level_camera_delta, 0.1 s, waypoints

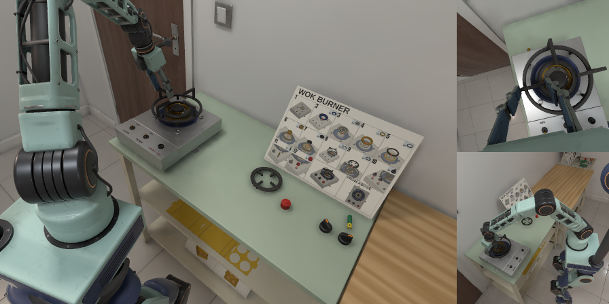R -214 563 948, 19 95 23, 78 -1 -62, 62. Base. Camera 739, 5 68 73, 100 -7 0

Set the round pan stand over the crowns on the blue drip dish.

R502520498501499501491 B500500500
